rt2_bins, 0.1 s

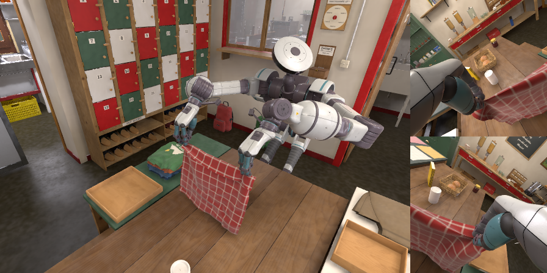R 968 -93 356, 10 0 -99, 99 3 10, 0, tips 20 46 154, 29 61 154, 6 60 155. L 956 227 357, 10 1 -99, -99 -4 -10, 0, tips 20 -46 154, 29 -63 155, 6 -58 153. Base. Camera 1568 564 902, -64 -57 -51, -67 74 2

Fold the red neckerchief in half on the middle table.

0 119 128 121 128 127 128 255 128 128 128 128 128 128 128 128 128 119 128 121 128 127 127 255 128 128 128 128 128 128 128 128 128 128 128 128
